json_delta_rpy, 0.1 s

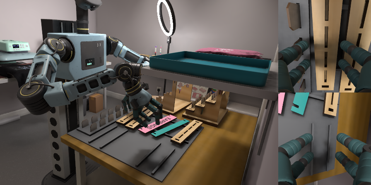R 551 -211 134, 47 24 -85, 88 -8 47, 38, tips 18 -27 131, 19 27 131, -19 27 131, -19 -28 131. L 361 14 52, 0 0 -100, 99 -11 0, 50, tips 19 33 131, 19 -33 131, -19 -33 131, -19 33 131. Base. Camera 772 -860 470, -38 87 -31, 91 41 5

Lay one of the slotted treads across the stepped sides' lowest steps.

{"left": {"position": {"x": 0.4, "y": 0.2, "z": -2.2}, "grip": 0.46}}
